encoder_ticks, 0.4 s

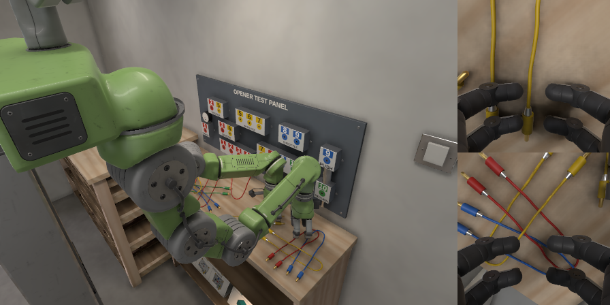R joints 0 12 19 77 126 139 83, 536 -199 81, 0 0 -100, 72 69 -1, 24, tips 19 -20 130, 18 20 131, -18 20 131, -18 -20 131. L joints -25 42 2 37 151 97 45, 582 -36 4, 0 0 -100, 65 76 0, 20, tips 19 18 130, 18 -18 131, -18 -18 131, -18 18 131. Torso joints 754. Base. Camera -58 -574 805, 54 67 -51, 75 -66 -6
2047,2185,2268,2923,3486,3631,2993,24,19,-20,130,18,20,131,-18,20,131,-18,-20,131,1765,2528,2071,2466,3763,3151,2555,20,19,18,130,18,-18,131,-18,-18,131,-18,18,131,754,0,0,2048

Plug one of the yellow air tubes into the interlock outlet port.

2047,2186,2268,2923,3486,3631,2992,24,19,-20,130,18,20,131,-18,20,131,-18,-20,131,1781,2565,2042,2425,3782,3107,2558,20,19,18,130,18,-18,131,-18,-18,131,-18,19,131,754,0,0,2048
